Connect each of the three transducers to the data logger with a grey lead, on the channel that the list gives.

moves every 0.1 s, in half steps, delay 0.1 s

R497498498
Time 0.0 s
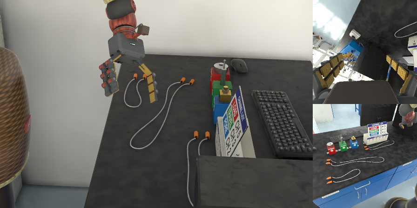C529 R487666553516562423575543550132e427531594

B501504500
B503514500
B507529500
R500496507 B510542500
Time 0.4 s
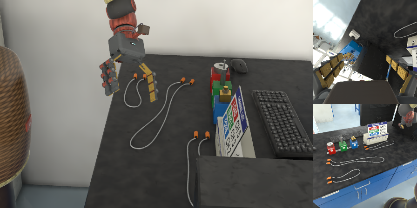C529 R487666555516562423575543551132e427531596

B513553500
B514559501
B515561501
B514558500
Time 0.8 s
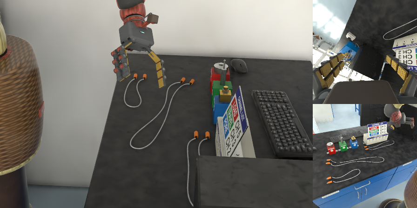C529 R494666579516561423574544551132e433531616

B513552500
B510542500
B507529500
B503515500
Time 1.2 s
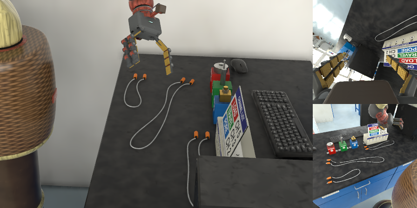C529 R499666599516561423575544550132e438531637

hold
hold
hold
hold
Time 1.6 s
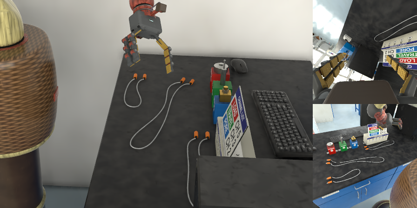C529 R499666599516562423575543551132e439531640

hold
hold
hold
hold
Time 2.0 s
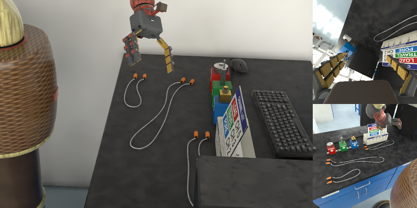C529 R500666601516561423575544550132e439531641

R504506501503504499460
R515520510508508498460
R532542521518518498460
R543558529528528494500
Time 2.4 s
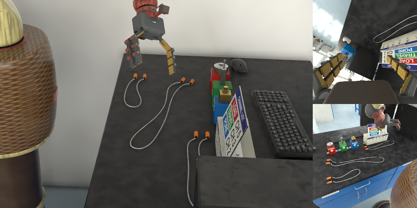C529 R502669602514564425577541549132e441532642

R553572535539536492500
R557578538545544489460
R556578539549548487460
R555578541552550484460
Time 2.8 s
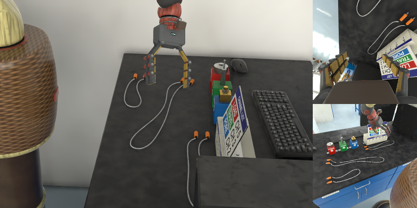C529 R513685610498582442591525533108e453540640

R556576542551550481460
R559578541549550480460
R559582541547550480460
R560584540543548483460
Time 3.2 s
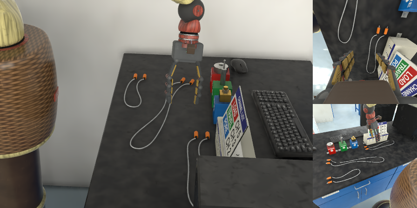C529 R526702619494596474600507503071e463550633

R548584532536542485460
R535580523528532487500
R516560513517522492500
R504538505511514495500
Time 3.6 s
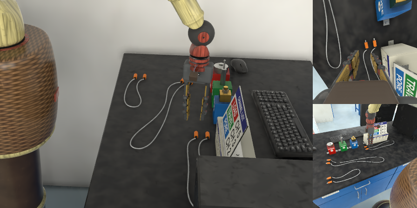C529 R535720625499600497597500476035e472563627

R497514501
hold
hold
hold
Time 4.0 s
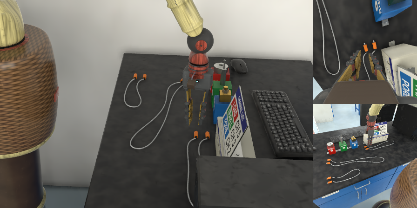C529 R536723626500600500596500472026e474567625

hold
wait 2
R497494498
hold
hold
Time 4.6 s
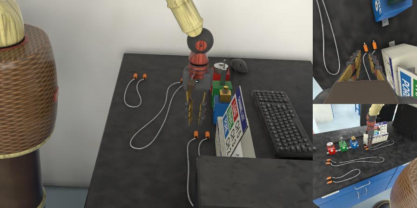C529 R536723626500600500596500472026e474567625

hold
R498508499
R501520498
R503534499
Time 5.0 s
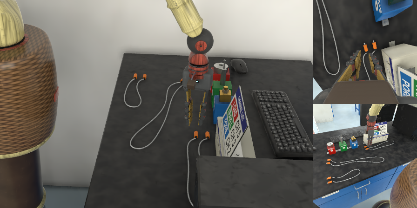C529 R535724626500600500596500472026e474568625

R507538500500502500500
R502538501
R500534500
R498526499
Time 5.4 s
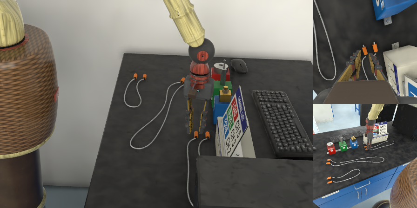C529 R537733626500600500596500471026e477575625

R497520498
R498510499
R498506499
R498502499
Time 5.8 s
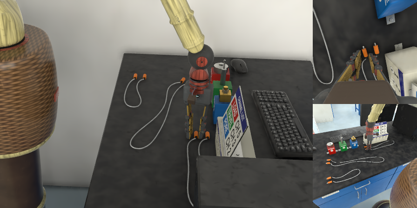C529 R537737626500600500596500472026e478579626

hold
hold
R497496498500500500474
R497498498
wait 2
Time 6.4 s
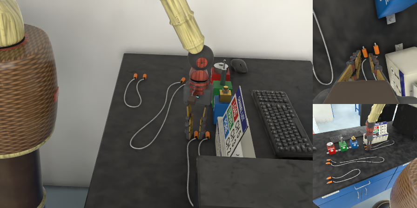C529 R537738626500600500596500472026e478580626

hold
hold
hold
hold
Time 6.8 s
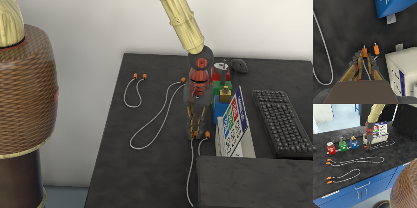C529 R537738626500600500596500472014e478580626

hold
hold
hold
hold
R498484499
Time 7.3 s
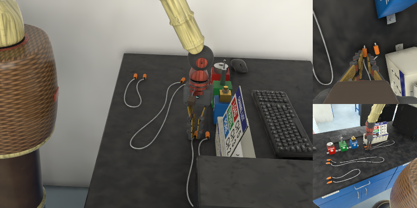C529 R537738626500600500596500472013e478580626

R496470502503500499500
R492446516507502497500
R486434532513508494500
R482438546528516490500
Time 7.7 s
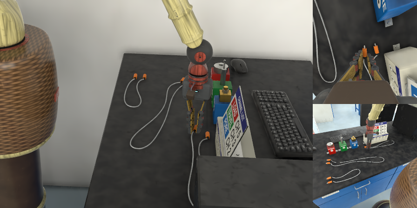C529 R536731628502600503596499470013e476575626

R480454552540522486500
R482464556551530488500
R485470559559536491500
R486474568560542499500
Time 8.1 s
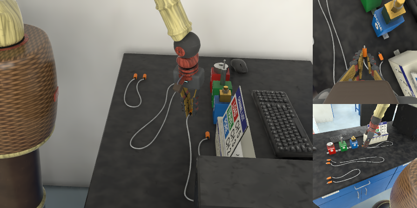C529 R532722640512595529589503454013e469565622

R489478572557546509500
R493482577545550523500
R493488579531552533500
R496492582514552540500
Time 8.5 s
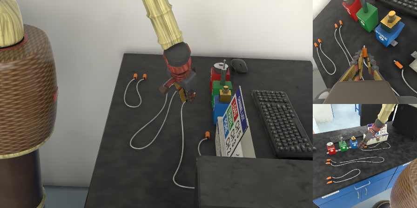C529 R530718655519582554567529432013e465569619

R498494580499550545500
R500498569484546542500
R500500555475538534500
R501498546471532526500
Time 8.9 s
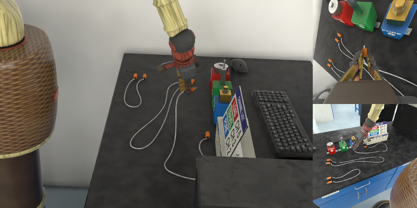C529 R531718670511588545530541413013e469566631

R501498542467528521500
R502500540465524517500
R505504539465522513500
R510508540466522511500
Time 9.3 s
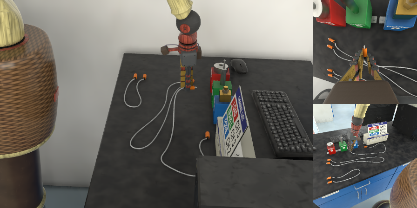C529 R531719679504597522508522403013e473562647

R521520540468518508500
R531532537472514506500
R528532523484508502500
R519522508
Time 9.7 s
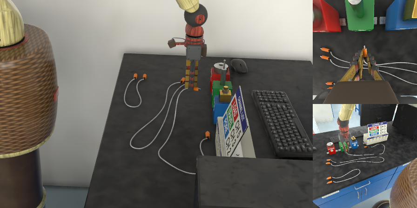C529 R536724688499600501496501400013e475570662

R507506497
hold
hold
hold
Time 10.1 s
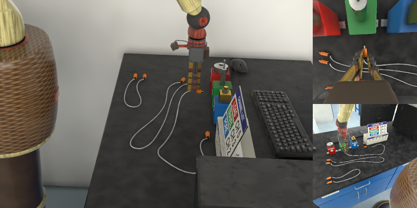C529 R538726688500600501495501400013e476574663

hold
R512498501499500497500
R523498498499500494500
R528498497
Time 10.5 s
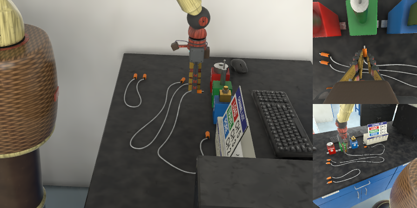C529 R540727689501600500496500400013e476575663

R527498496
R523496498
R516494498
R511494498499500497500
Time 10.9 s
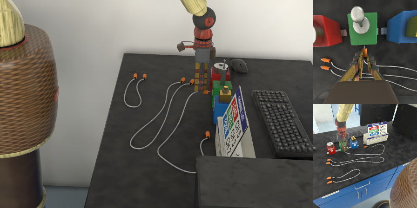C529 R545727688502600500495500400013e478578663

R511494498
R511494498
R513494499
R517494499
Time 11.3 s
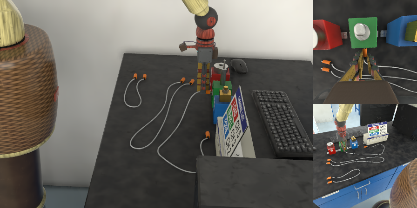C529 R547727688502600499496500400012e478579663

R522492500
R523490498
R526488498
hold
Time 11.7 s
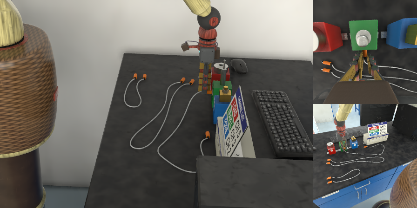C529 R549727688501600499496499400012e479582663

hold
R517488499
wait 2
R508492498
R499494497
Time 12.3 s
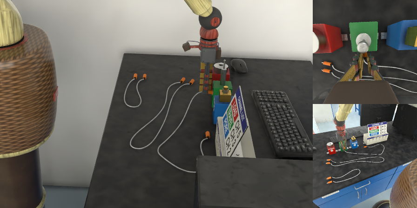C529 R549727688500600499496499400012e479582662

R495494497
R492496497
hold
hold
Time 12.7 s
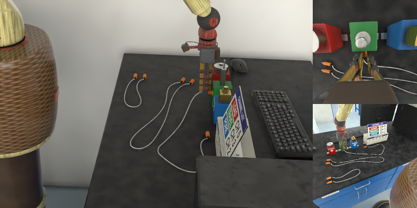C529 R549727688503600500496500400012e479580662

hold
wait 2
R495494497500502500513
hold
R498494496
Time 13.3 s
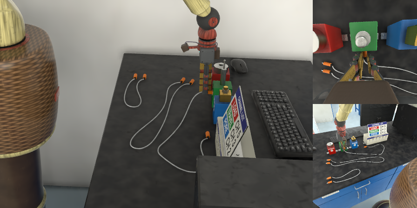C529 R549727688503600500495500400012e478580663

R498494496500500500500
hold
R496496499
R496486499
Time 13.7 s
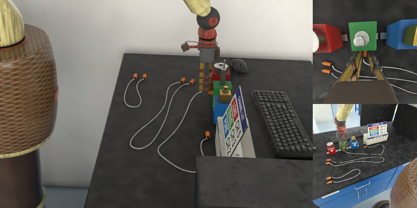C529 R549727688503600500495500400026e479580662

R489470498500500500494
R473450494
R456438487506498499500
R448450477517490497500
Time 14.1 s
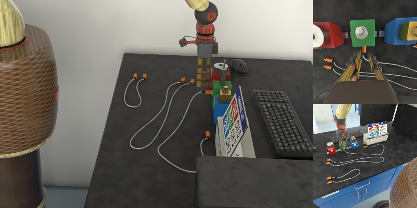C529 R546721688503600500495500400024e477575662

R451472465528484494500
R455488459532480492500
R469492460531478489500
R478496464530476487500
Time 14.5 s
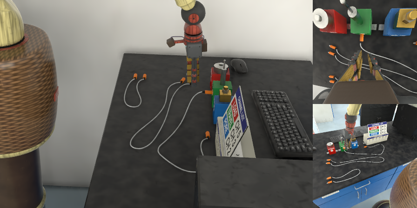C529 R536715681508598519507518402020e473561653

R483498465532476485500
R484496463531474482500
R484496456530468477500
R484496448530462469500
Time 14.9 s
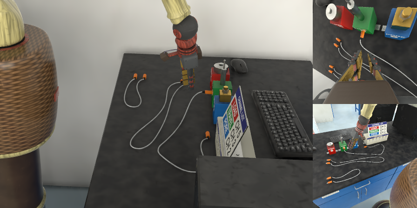C529 R533715674513590541527536411020e470561640

R485496440521456461500
R489496430508452455500
R493498428495448453500
R496500426484448451500
